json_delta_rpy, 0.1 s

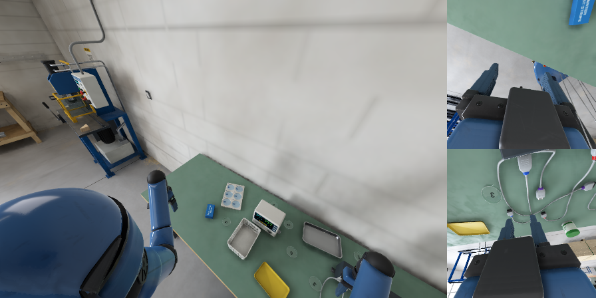R 415 -361 940, -29 6 -95, -22 -97 1, 36. L 386 512 1032, 0 0 -100, 0 -100 0, 94. Base. Camera 108 37 1784, 71 34 -62, 43 -90 0

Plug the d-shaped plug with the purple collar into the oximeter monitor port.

{"right": {"position": {"x": -2.3, "y": -16.4, "z": -12.7}, "rotation": {"roll": 0.2, "pitch": 1.6, "yaw": 0.0}}}
